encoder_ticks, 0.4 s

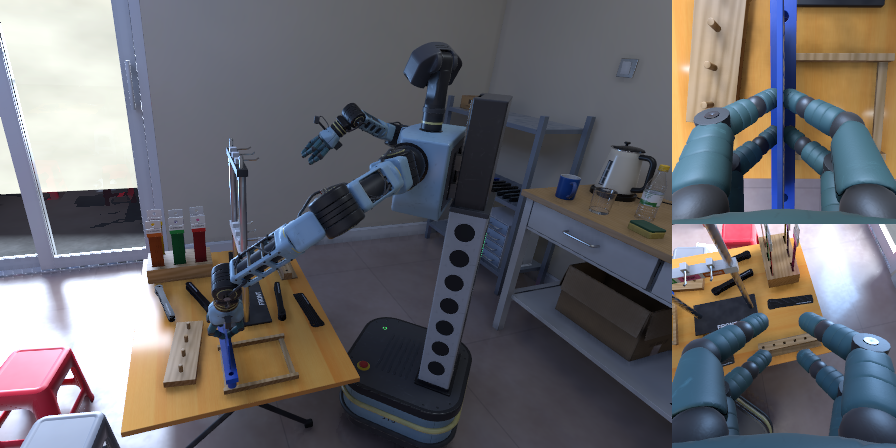R joints 73 48 -60 127 -120 76 -48, 496 -66 924, 60 39 -70, 54 -84 0, 23, tips 18 -20 131, 19 20 131, -19 19 131, -19 -19 131. L joints 68 84 -110 72 136 -43 4, 402 539 598, 30 -29 -91, -71 -71 -1, 0, tips 19 4 130, 19 -9 131, -19 -9 130, -19 5 130. Torso joints 531. Base. Camera -190 1219 1303, 36 -84 -40, -90 -42 6
2876,2592,1366,3496,685,2915,1498,23,18,-20,131,19,20,131,-19,19,131,-19,-19,131,2825,3008,795,2862,3597,1564,2098,0,19,4,130,19,-9,131,-19,-9,130,-19,5,130,531,0,0,2048

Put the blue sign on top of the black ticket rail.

2876,2592,1366,3495,685,2914,1498,24,18,-20,131,19,20,131,-19,20,131,-19,-19,130,2940,3090,914,2994,3379,1410,2327,0,19,-18,116,19,25,106,-19,25,106,-19,-26,106,531,0,0,2048
